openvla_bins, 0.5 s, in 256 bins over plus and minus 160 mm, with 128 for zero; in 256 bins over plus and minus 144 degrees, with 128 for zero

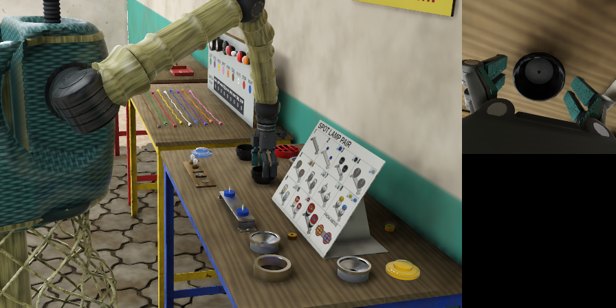R 115 58 2126, -4 95 31, 27 31 -91, 109. Base. Camera 751, 3 -95 -31

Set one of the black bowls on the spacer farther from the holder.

128 134 130 128 128 128 192 128 128 128
